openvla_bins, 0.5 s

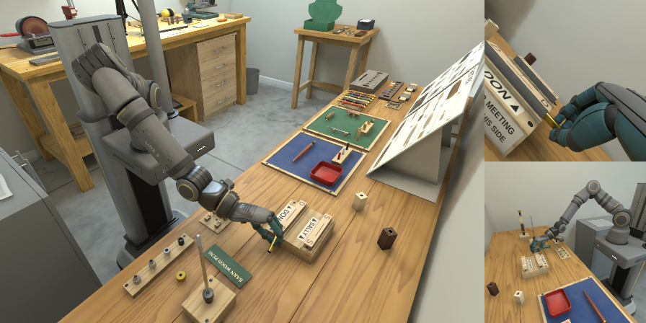R 71 173 611, 48 81 34, 76 -19 -62, 6, tips 13 30 104, 18 49 105, 4 49 106. Base. Camera 552, -1 -80 -60

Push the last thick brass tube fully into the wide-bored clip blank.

129 123 131 119 146 151 0 128 128 128 128 128 128 128 128 128 128 128 128
